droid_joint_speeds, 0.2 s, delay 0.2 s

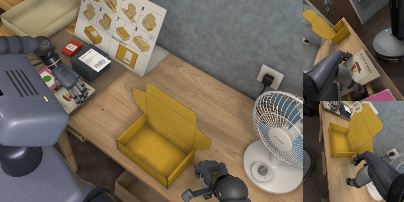R joints 37 84 -52 131 79 -46 -4, 390 -251 144, 0 0 -100, 64 77 0, 50, tips 15 14 124, 23 80 125, 7 79 125, -10 40 66, -21 39 59. L joints 59 78 -87 91 128 -59 -97, 403 382 37, 0 -4 -100, -2 100 -4, 96, tips 15 14 122, 21 -109 123, 4 -108 124, -12 -108 121, -28 -101 104. Torso joints 680. Base. Camera -30 -393 1116, 46 38 -80, 64 -77 1

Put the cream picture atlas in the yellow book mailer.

[0.00, 0.00, 0.00, 0.00, 0.00, 0.00, 0.00, 0.47, 0.000, 0.000, 0.000, 0.000, 0.000, 0.000, 0.000, 0.000, 0.000, 0.000, 0.000, 0.000, 0.000, 0.000, 0.000, 0.22, 0.20, 0.20, 0.33, -0.11, -0.25, 0.40, 0.04, 0.000, 0.000, 0.000, 0.000, 0.000, 0.000, 0.000, 0.000, 0.000, 0.000, 0.000, 0.000, 0.000, 0.000, 0.000, 0.000, 0.000, 0.000, 0.00]
